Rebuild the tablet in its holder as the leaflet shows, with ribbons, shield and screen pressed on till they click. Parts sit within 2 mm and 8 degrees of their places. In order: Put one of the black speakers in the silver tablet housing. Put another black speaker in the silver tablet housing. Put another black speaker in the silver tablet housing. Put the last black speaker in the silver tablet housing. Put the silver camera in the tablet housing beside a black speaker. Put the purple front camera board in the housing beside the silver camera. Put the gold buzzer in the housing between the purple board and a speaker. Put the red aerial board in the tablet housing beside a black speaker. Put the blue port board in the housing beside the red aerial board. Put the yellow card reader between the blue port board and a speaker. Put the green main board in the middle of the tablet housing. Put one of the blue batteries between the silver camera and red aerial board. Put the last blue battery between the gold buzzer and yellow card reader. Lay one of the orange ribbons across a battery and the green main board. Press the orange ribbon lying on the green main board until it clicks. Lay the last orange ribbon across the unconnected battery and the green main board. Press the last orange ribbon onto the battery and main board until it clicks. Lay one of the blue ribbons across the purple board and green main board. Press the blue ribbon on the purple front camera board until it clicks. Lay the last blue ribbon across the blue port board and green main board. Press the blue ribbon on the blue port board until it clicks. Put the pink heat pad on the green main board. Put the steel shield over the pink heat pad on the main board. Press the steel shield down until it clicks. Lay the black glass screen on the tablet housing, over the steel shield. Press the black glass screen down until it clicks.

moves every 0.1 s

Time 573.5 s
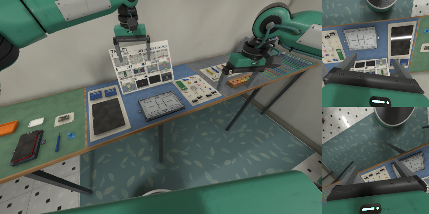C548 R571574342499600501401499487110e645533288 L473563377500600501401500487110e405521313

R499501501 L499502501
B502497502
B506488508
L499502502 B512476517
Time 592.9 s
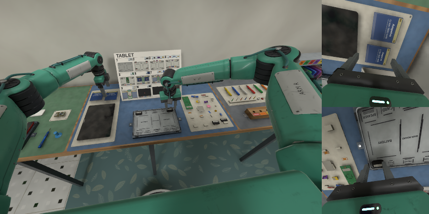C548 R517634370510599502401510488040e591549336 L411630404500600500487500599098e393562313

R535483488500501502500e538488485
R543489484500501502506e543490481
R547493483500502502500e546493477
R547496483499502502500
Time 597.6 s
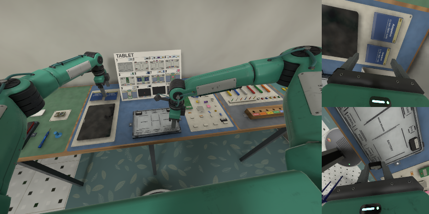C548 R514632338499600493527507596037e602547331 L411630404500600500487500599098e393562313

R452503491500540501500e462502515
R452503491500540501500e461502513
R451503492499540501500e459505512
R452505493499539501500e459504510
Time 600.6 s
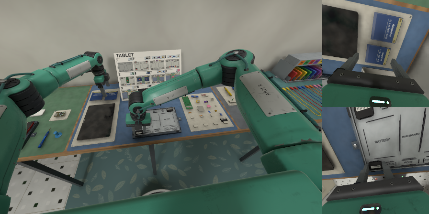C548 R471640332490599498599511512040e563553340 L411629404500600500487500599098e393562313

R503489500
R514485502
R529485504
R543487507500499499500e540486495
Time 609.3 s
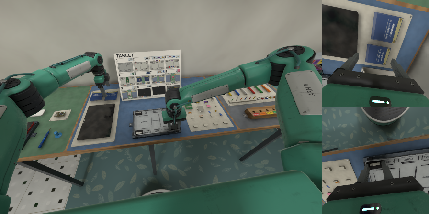C548 R518640339509600502401509488037e598548333 L411630404500600500487500599098e393562313

R500501499500499500503
hold
R500499499
R500495499
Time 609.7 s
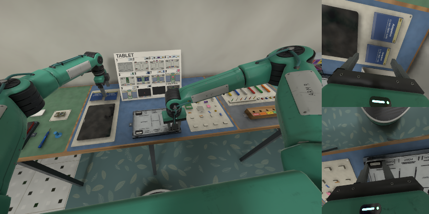C548 R518640339509600501401509487040e598548333 L411630404500600500487500599098e393562313

R502490500500502500500
R508486506501508500500
R514485512501516501500e515489492
R520488517501526501500
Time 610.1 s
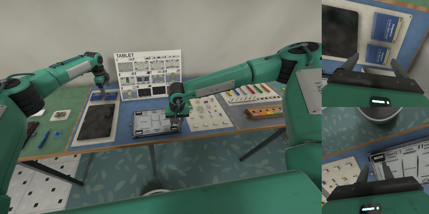C548 R522634343508600501400508504040e602544331 L411630404500600500487500599098e393562313

R524491521502534500484
R526494522502537500500
R527495523502538500500
R528497524503538500500e516497490
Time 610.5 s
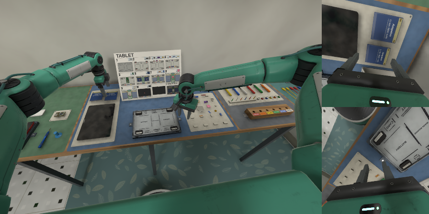C548 R534631352508600499418507557040e611544326 L411630404500600500487500599098e392562313

R527498524503537499500
R527498524502537499500
R528499524502538499500
R529499525502538498500
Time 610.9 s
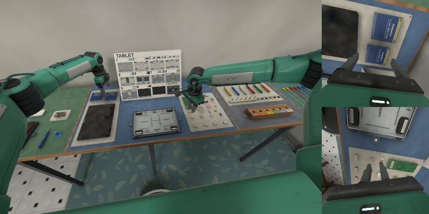C548 R546630363508600497461506592024e617544322 L411630404500600500487500599098e392562313

R529500524502537498500e507499495
R528501525502537498500
R528501525502537497500
R529502524501537497500
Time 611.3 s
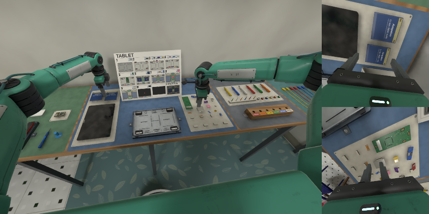C548 R557630373509599495509504599024e620544320 L411630404500600500487500599098e392562313

R530502524501538497500
R529503525501538497500e499503501
R528503525501537497500e496501503
R528505524501537497500e495503504
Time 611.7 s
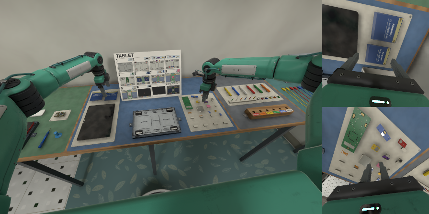C548 R571631385508599490567502574024e620546320 L411630404500600500487500599098e392562313

R528506524500537497500e494507505
R529507524499538498500e491509508
R527508524500537498500
R524509522500533498500
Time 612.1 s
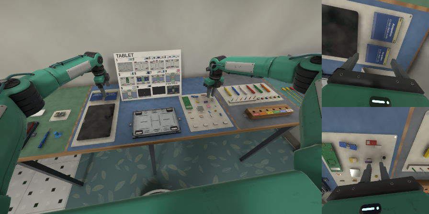C548 R583634396504599485596501528024e617549323 L411630404500600500487500599098e392562313

R519510517500526498500
R514509512500516499500
R509508507500507499500
R504504503
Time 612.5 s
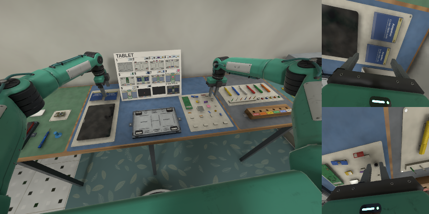C548 R589638401501599483600500507024e614553325 L411630404500600500487500599098e392562313

hold
hold
R500506498500500501500
R501511496500500502500
R501511496
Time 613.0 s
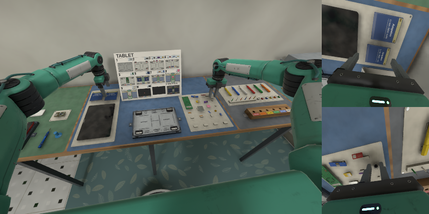C548 R589640400500599483600501507024e614555325 L411630404500600500487500599098e392562313

R500507498501500501500
R499505498
hold
R499501499
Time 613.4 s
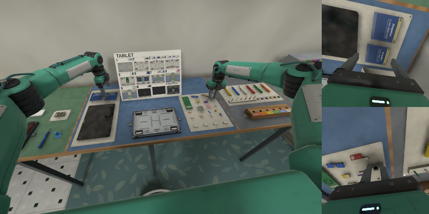C548 R589642400499599484600502507024e615556325 L411630404500600500487500599098e392562313

R500501499500500500489
hold
R500500499
hold
R499499499
